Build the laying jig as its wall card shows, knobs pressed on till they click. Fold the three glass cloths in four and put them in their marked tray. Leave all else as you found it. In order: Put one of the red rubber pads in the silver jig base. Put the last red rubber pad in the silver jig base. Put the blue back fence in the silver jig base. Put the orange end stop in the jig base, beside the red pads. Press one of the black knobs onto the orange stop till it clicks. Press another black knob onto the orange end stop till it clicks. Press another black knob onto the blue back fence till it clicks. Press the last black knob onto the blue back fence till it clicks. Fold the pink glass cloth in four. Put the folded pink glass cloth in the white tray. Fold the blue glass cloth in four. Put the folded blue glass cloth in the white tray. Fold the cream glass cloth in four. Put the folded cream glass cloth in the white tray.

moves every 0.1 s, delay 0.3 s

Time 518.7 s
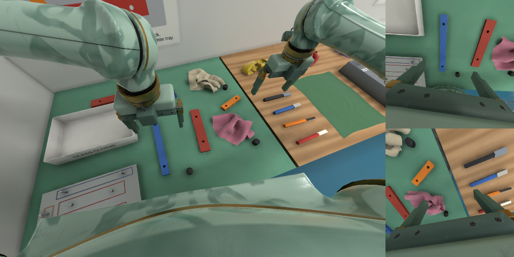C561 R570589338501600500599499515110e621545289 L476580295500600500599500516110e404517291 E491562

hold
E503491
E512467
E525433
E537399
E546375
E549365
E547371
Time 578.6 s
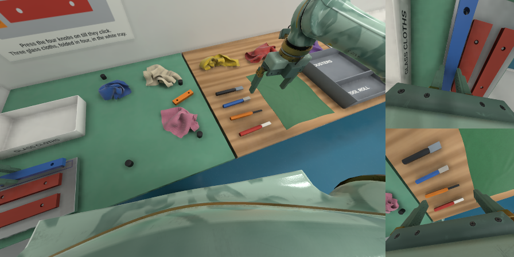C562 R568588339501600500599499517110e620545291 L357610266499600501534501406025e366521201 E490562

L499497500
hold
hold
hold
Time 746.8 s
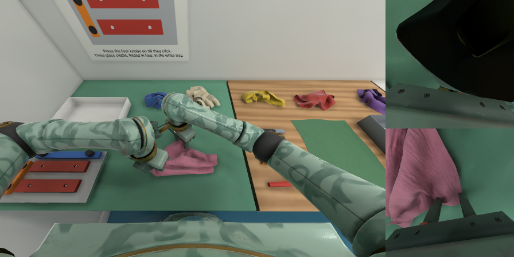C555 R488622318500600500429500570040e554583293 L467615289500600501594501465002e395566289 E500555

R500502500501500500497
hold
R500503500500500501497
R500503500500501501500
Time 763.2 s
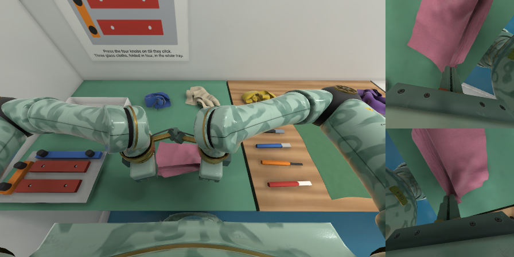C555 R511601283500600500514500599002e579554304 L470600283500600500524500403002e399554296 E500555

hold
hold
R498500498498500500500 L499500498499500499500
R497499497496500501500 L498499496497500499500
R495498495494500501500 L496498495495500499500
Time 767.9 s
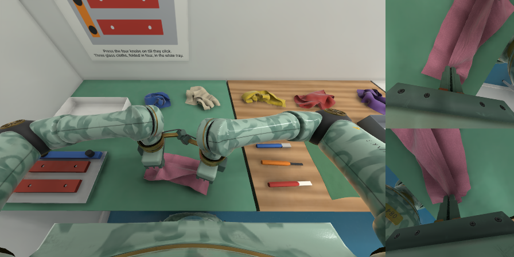C555 R511615284497600492534508594002e584567299 L472615293501600492504492400002e399568291 E500555

R502505505503501499500 L502506506503500500500e503508497
Le501507497
hold
hold
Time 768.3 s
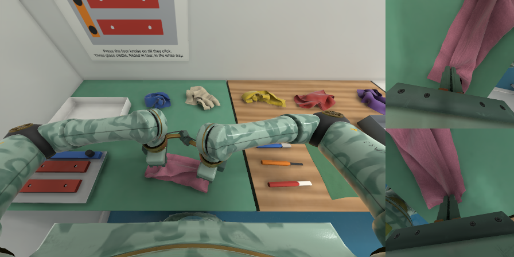C555 R512618287500600499536501593002e584568298 L473618297500600499503499400002e401571290 E500555

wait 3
R500500500 L500500502
R500501500 L500501503501501501500
R499502500 L500501505
R499502500 L500501506500502500500
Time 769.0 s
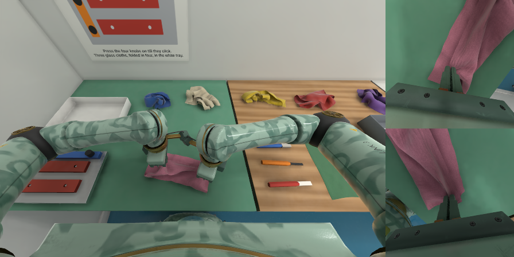C555 R513619287500600500536500593002e584568298 L473619297500600500503500400002e401572290 E500555

R499502500 L500502507
R499502500 L500502507500502500500
L501501506
R500501500 L501501504
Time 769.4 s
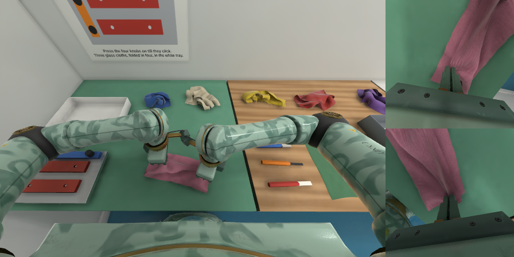C555 R512619287500600500537500593002e584569298 L473619299500600500502500400002e402572290 E500555

hold
hold
hold
R500500500500500500540 L500500500500500500540
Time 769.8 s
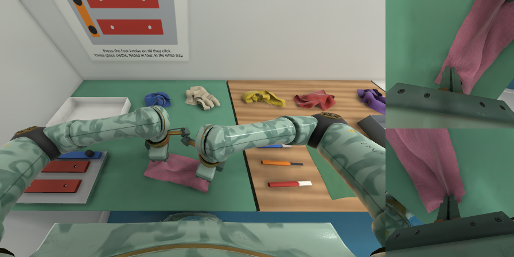C555 R512620288500600500536500593002e583569298 L473620302500600500500500400002e402573290 E500555

R500500500500500500540 L500500500500500500540
R500499500501500500540 L500499499500500500533
R500499499501500500514 L500499499
hold
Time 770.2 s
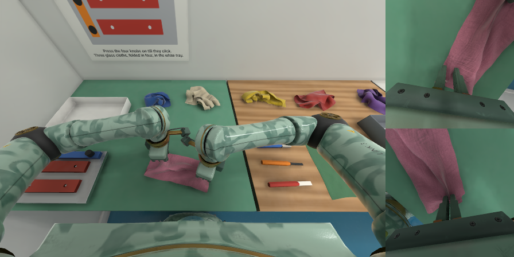C555 R512620288500600500536500593021e584570298 L473620302500600500500500400033e402573290 E500555

hold
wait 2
R500497500 L500498500
R500493500 L500494500
R500488500500501500500 L500489499500499500500
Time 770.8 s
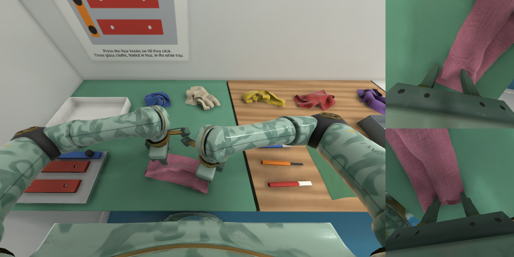C555 R512620288500600501536500593050e583569298 L473620302500600500500500400050e402573290 E500555

R501483499500502499500e499489505 L500485499500498500500
R502481500500503499500e500486506 L499483499500497500500
R504481502500504500500 L499482500500496500500
R507482503499505500500 L499483499500493500500
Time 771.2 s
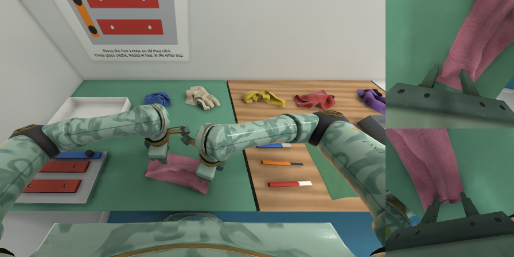C555 R512618288499600501537500593050e583567299 L473618302500600500500500400050e402571291 E500555

R510483504499505500500 L499484499500490500500
R512484504500505500500 L498485498500487500500
R513484505500505500500 L497486499500486500500
R513484505500506500500 L497486499500486500500e498488503
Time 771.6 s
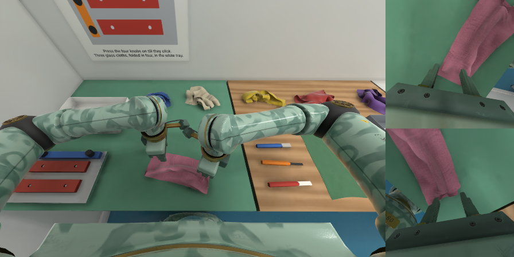C555 R514610288500600500542500591050e585561301 L473611302500600500507500400050e401565294 E500555

R513485505500506500500 L498486498500486500500
R513485505500506499500 L498486498500486500500
R513485505500505499500 L498486499499486500500
R511486505500505500500 L498488499499488500500
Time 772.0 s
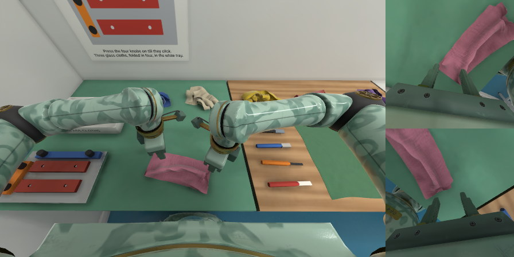C555 R518604290499600500548500588050e590554301 L472606302500600500524500403050e400559295 E500555

R509489504500504500500 L498491499500491500500
R506493502 L499494499500494500500
R502497500500501500500
hold
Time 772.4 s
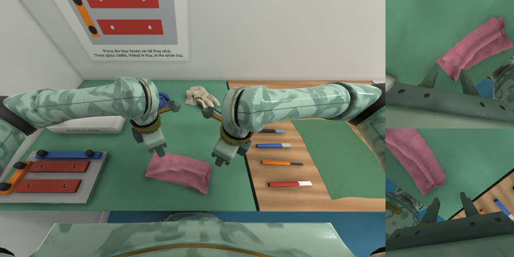C555 R524597293500600500556500583050e596548299 L471599301500600500545500411050e399553297 E500555

hold
L500499499
hold
hold
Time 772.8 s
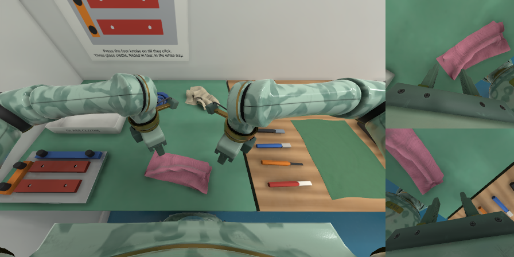C555 R526595293499600500558500582050e598546299 L471598301500600500549500413050e399551297 E500555

hold
L502502497500496500540
L504505493500492500540
L507507489500489500540
L509509486500486500520
L510510485500484500500e511506504
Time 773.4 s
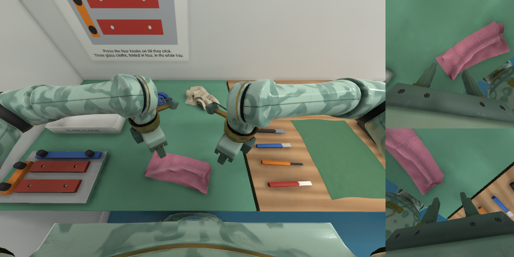C555 R526595293500600500558500582050e598546299 L471599301500600500553500415078e399551297 E500555

L511510485500483500500
L510510485500483500500
L510510485500483500500
L510510484500484500500
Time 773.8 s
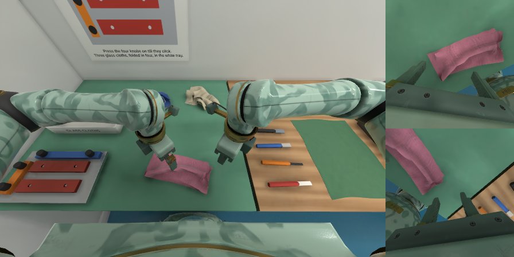C555 R526595293500600500558500582050e597546299 L475603295500600500569500428110e402552298 E500555

L511510484500484500500
L510512486500485500500
L508513487500486500500
R500499500 L506512489500489499500e508512500
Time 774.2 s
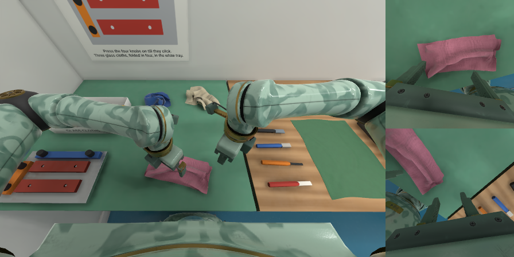C555 R526595293500600500558500582050e597546299 L479607289500600500585500447110e407554301 E500555

L504507494500494499500e504510499
hold
L500500500
L500500500500500500500
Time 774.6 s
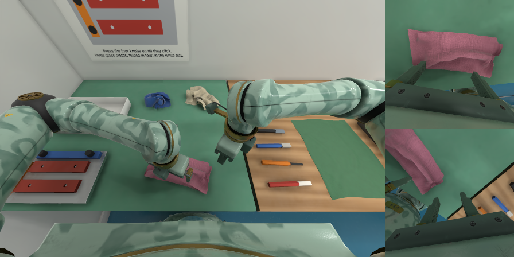C555 R526595293500600500558500582050e597546299 L482612284500600500593500464110e412556302 E500555

hold
hold
L501501501
L502504502500499500500
L503508504
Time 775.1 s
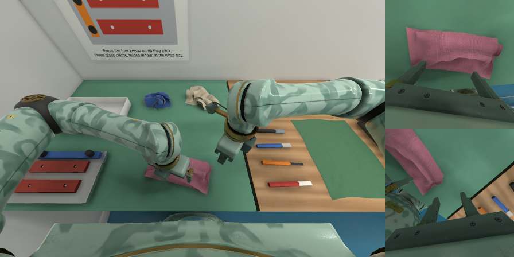C555 R526595293500600500558500582050e598546299 L483612284500600500593500464110e413558302 E500555

L504510505500498500500
L505510506500498500500
L505510507500498500500
L505510507500498500500
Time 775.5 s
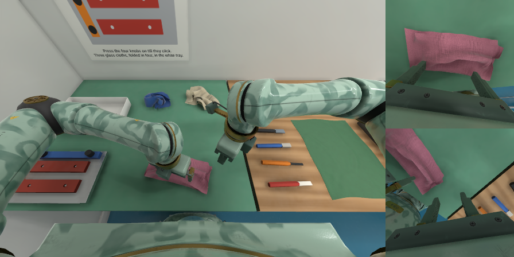C555 R526595293500600500558500582050e597546299 L484614285500600500594500465110e413559301 E500555

L505509507500498500500
L505506508
L505504510501499500500
L504504511
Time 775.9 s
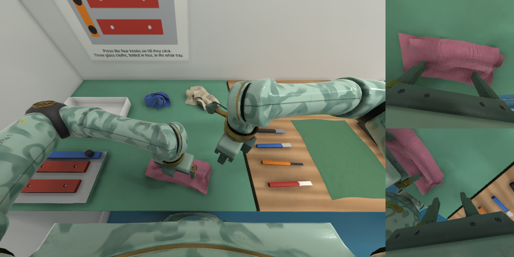C555 R526595293500600500558500582050e597546299 L486619288500600500595500468110e414562301 E500555

L504502511
L504500512
L504500512
L503500510
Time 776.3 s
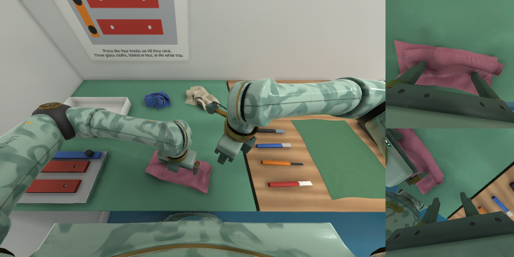C555 R526595293500600500558500582050e597546299 L487621292499600500595501470110e416564301 E500555

L502500507e501503498
L501499504
hold
hold
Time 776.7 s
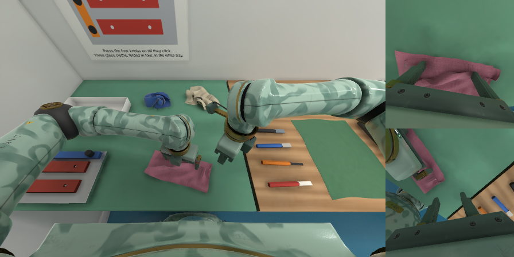C555 R526595293500600500558500582050e597546299 L489622297500600500595500469110e417563301 E500555

hold
L499496500500499500497
L499493501500498500500
L499489500500498500500
L498487498500498500497
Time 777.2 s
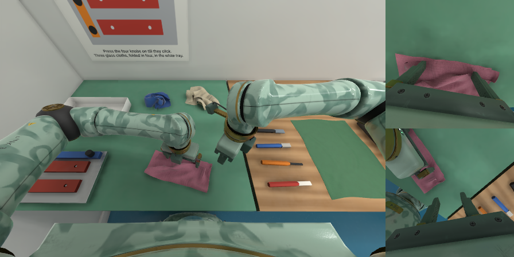C555 R526596293500600500558500582050e598546299 L489622298500600500595500470110e417565301 E500555

L498486495
L499487492500499500497
L499487490
L499488490499500500497
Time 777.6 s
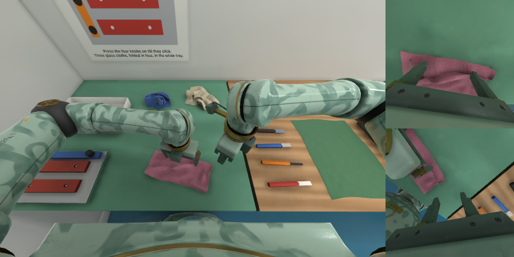C555 R526595293500600500558500582050e597546299 L489618298500600500596500472104e417561302 E500555

L500490492
L500492494500500500497
L500496496
L500499498500500500497
